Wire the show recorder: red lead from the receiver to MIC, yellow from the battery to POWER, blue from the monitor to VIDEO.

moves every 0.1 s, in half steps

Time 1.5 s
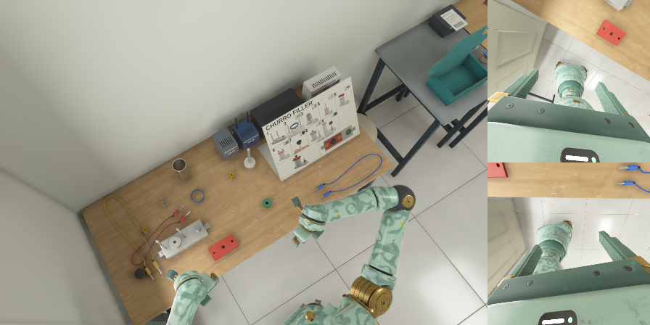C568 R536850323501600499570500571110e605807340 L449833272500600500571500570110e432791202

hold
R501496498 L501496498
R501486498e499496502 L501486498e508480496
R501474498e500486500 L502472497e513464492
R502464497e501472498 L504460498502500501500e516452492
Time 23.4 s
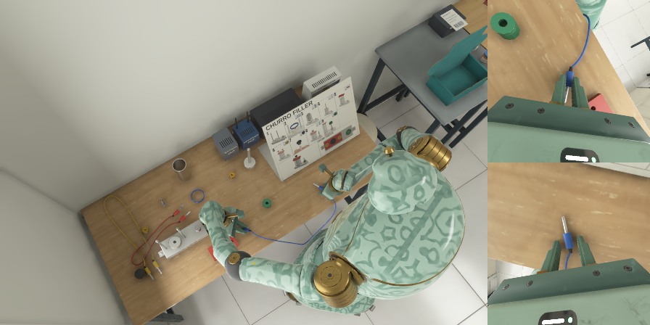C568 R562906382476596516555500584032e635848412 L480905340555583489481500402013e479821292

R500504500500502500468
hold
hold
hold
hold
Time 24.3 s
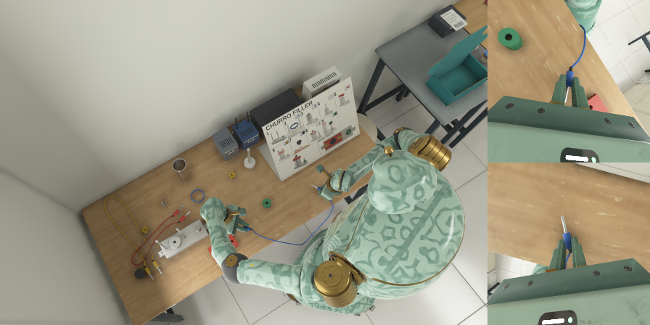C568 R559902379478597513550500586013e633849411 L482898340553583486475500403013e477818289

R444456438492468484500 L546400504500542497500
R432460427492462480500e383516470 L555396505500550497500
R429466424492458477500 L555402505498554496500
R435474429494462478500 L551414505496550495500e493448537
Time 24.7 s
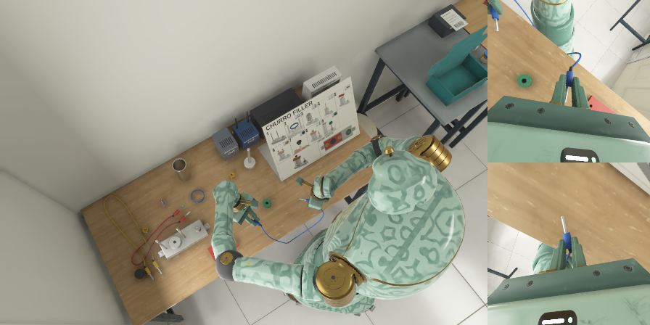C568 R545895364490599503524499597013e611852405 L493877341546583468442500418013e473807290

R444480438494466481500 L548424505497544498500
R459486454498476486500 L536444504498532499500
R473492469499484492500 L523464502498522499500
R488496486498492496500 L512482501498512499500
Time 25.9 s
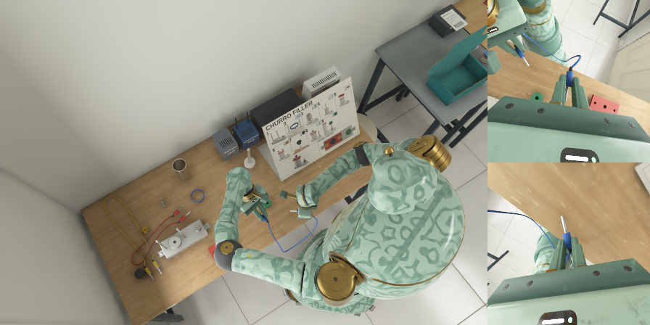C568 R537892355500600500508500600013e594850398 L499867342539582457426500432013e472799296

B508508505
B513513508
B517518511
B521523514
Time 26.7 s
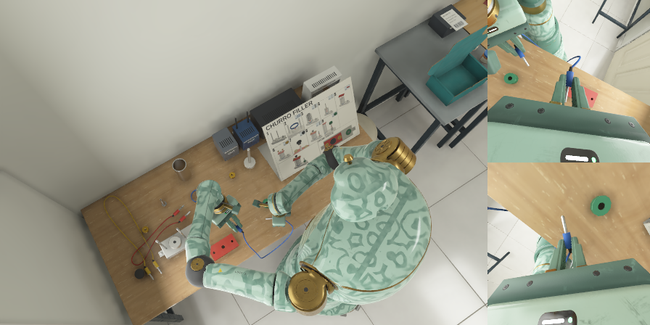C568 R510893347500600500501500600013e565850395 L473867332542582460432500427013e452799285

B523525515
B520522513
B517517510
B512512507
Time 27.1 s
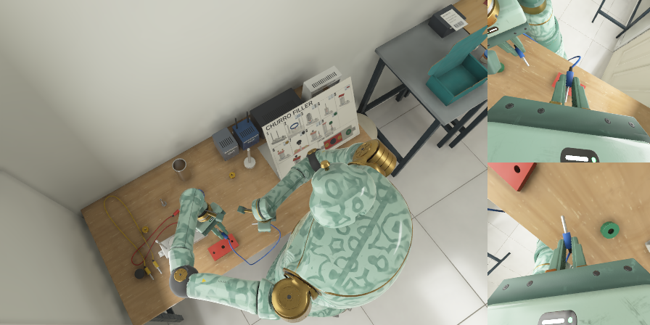C568 R498893343500600500497500600013e550850392 L461867326543582462434500425013e440799278

hold
hold
hold
hold
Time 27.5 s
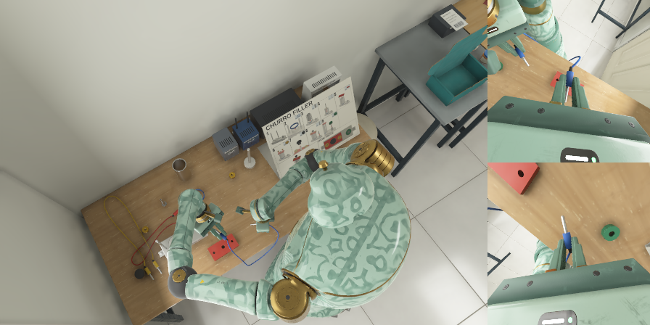C568 R497892342499600500497500600013e548850392 L460867326543582462434499425013e439799277

hold
hold
hold
R488498516499510504500 L502500504502492504500
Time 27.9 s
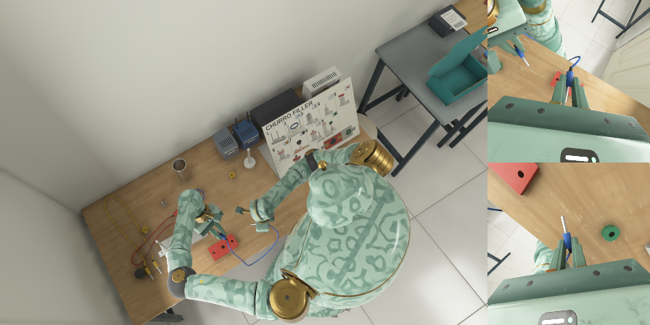C568 R497892342499600500497500600013e548850392 L460867326543582462435500424013e439800277

R472498536500520510500 L499504512505484506500
R448500561501530513500 L495508524507476507500
R434500578502534514500 L495512534507472510500
R425500587504534515500 L494518543506472512500
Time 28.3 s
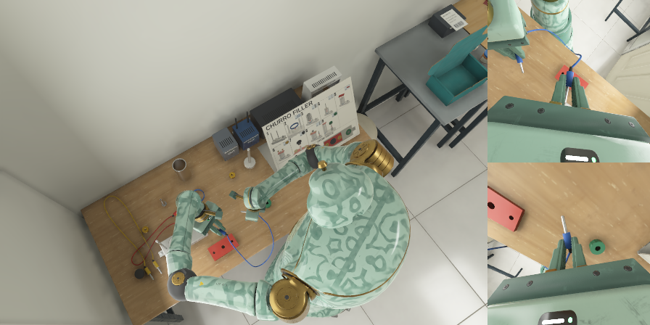C568 R485893356491600502519500598013e548849395 L459869331543586474449499414013e439801276

R424502586504532515500 L492522546506472512500
R427504585504530515500 L489524549506472512500
R427504585505528513500 L488528551506474512500
R424506588506528512500 L489532553506474512500
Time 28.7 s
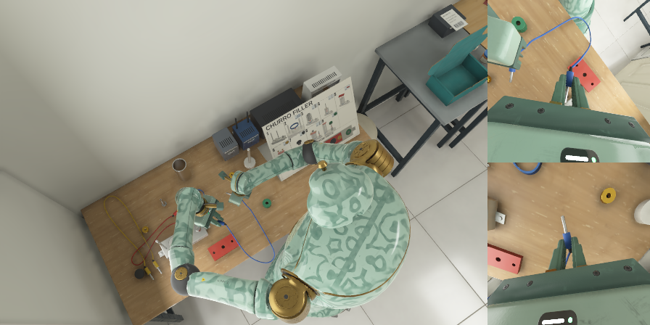C568 R469894374483598508540500592013e545845399 L457875342541590485467499406013e440804280

R424510588505526511500 L486538557506474512500
R428514583505522511500 L485544556503476512500
R428516586505520511500 L485550558503478512500
R431520586506518509500 L486560557503478512500
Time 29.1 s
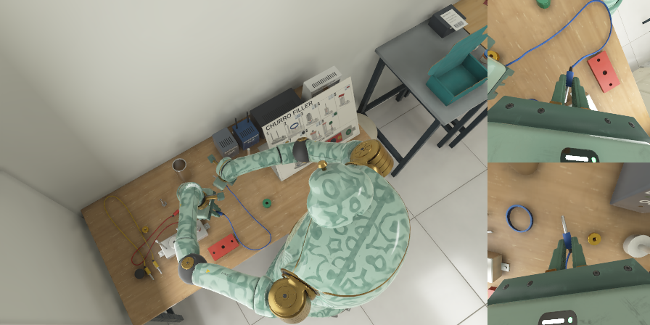C568 R454897392479597513554500584013e537840398 L454884354536593493484499401013e444809288

R435526587504516508500 L483568554503480510500
R442530577504512505500 L482574549501484508500
R451530565504508505500 L484574540503490507500
R467524545 L490558525
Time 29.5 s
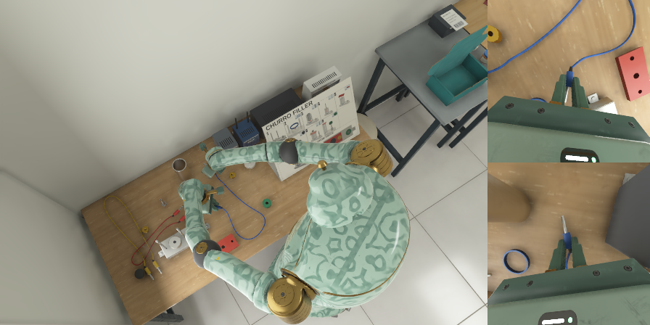C568 R442904407478596517561500579013e525831393 L450900363532595497494499400013e453817300

R482514529 L495540514502498504500
R493506513 L498520506
hold
R500500500
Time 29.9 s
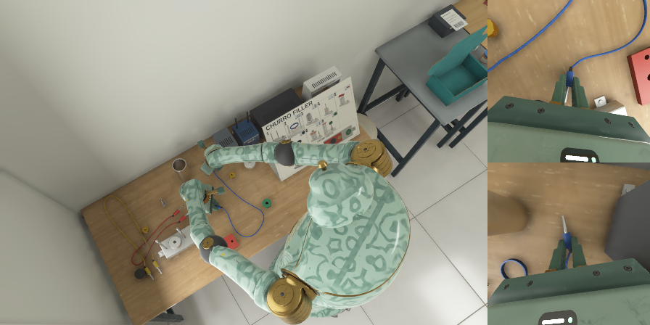C568 R441906409477596518561500579013e520827390 L450903364531595498494500400013e458820304

hold
hold
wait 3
R501498498500500500520 L501498498500500500519
hold
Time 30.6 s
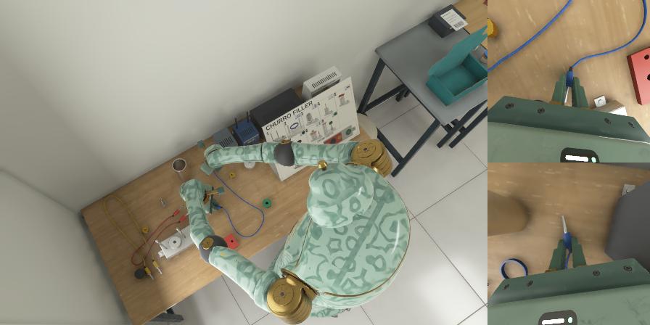C568 R440906409477596518561500579018e520827390 L450903364531595498494500400024e458820304

hold
R500500500 L500500500
R501486498 L500494500
R504456498 L502486501
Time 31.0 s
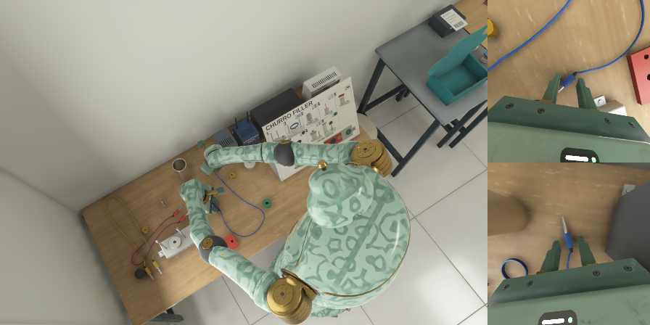C568 R440905409477596518561500579033e521827391 L450903364531595498494500400032e458820304

R512424501499496502505 L500474500
R519396504498490503500e550510571 L501464498e478476486
R531384508495486504500 L501460498
R542382513494480505500 L500458500
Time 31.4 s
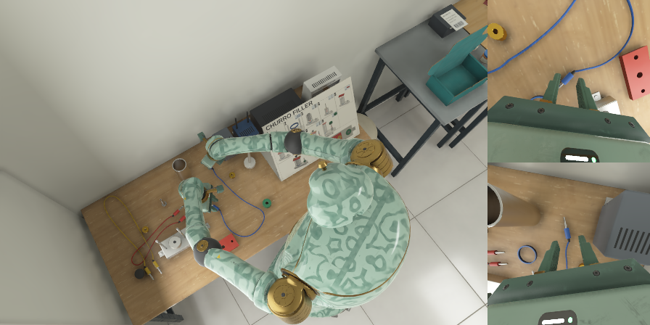C568 R444885410473595515556503583038e531830404 L450896364531595498494500400032e453816301

R552388520491474509500 L498458499500502500500
R560392526489468509500 L498458499
R572398530486462509500 L498460499500502500500
R580408533483458510500 L497462500500502500500
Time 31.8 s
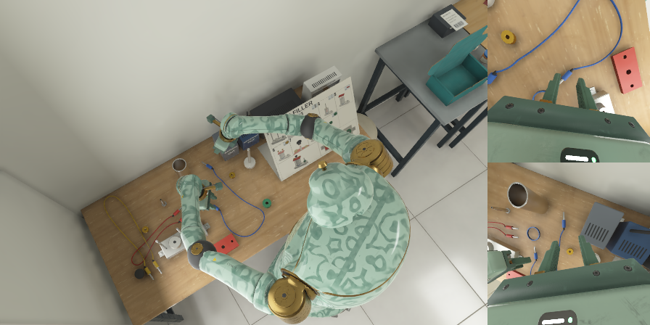C568 R456862415465594501536512593038e545828419 L449888364530595498493500400032e450812298

R585418536481456509500 L496464499500504500500
R592422539480452508500 L493464500
R597428540478450506500 L493468503500504500500
R601436541477450505500 L492470501499504502500
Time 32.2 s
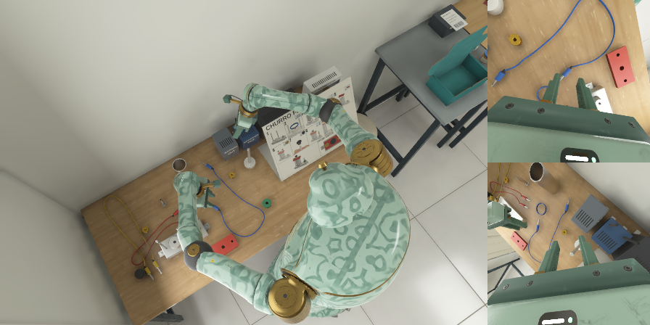C568 R475846423462590477503526597038e563822431 L448881364530595498491500400032e448808297

R605444543475448504500 L490470503499504502500
R609452544473448503500 L490472503500504500500
R606460541474450499500 L489476502500506500500
R598472536477454498500 L489482502500506500500
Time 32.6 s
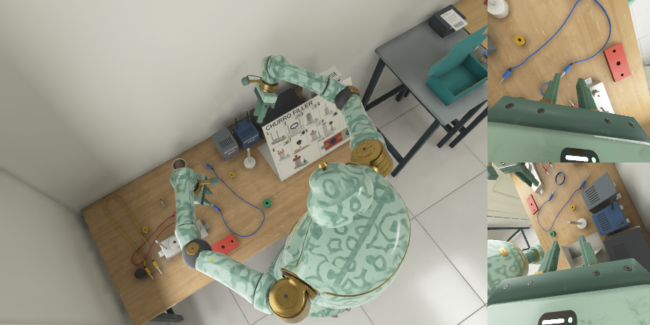C568 R497836432474583451469541586038e576813437 L445875365529596496487500401032e447805298

R580486526482464497500 L490486503500504500500
R558500515488476496500 L493492503500504500500
R535504506492486497500 L496496499
L498498499
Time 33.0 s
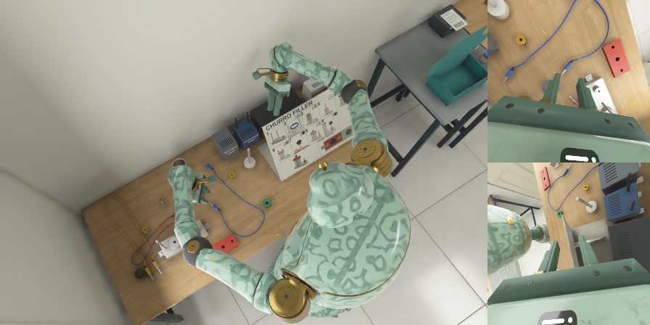C568 R509835436486578439454549574038e581808439 L444873365529596495484500401032e448804300

hold
hold
hold
hold
R505506494
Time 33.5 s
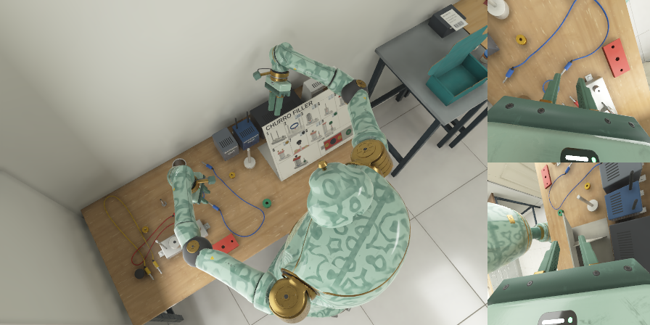C568 R510835436486578439454550574038e580808439 L444873365529596495484500401032e448804300

R508512489
R511522485e513522492
R513532482
R514540478
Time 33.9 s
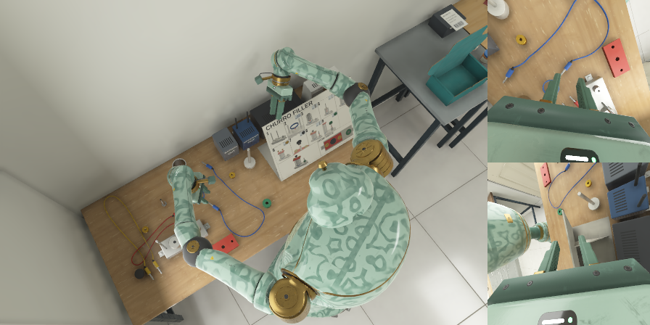C568 R512840433486578439454550574038e583812438 L444873365529596495484500401032e448804300

R514540478
R513534482
R509528487
R506516492
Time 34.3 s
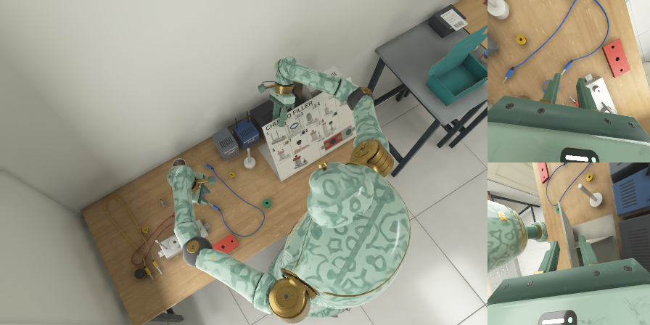C568 R514847430486578439454550574038e587816436 L444873365529596495484500401032e448804300

R502508494
hold
R501500498
R501500498500500500463
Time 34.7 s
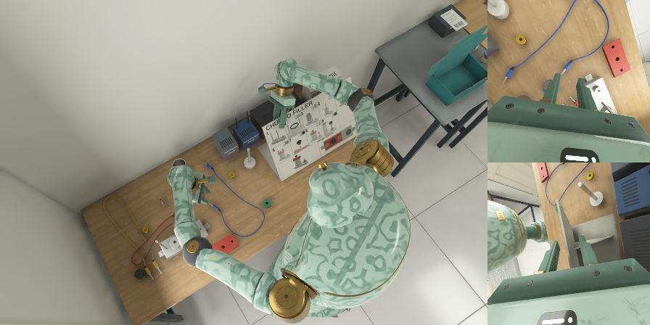C568 R514848429486578439454550574038e588817435 L444873365529596495484500401032e448804300

hold
hold
hold
hold
hold
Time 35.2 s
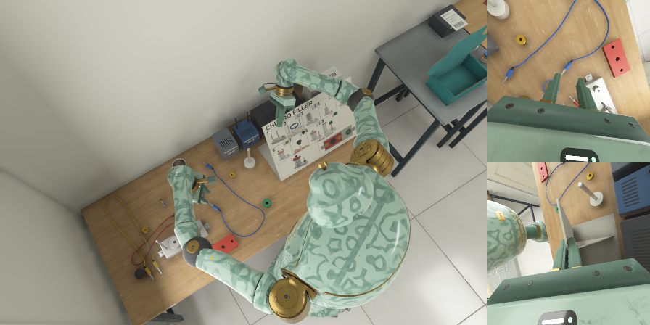C568 R514848429486578439454550574003e588817435 L444873365529596495484500401032e448804300

R504498495
R508498489
R514498478
R521500468
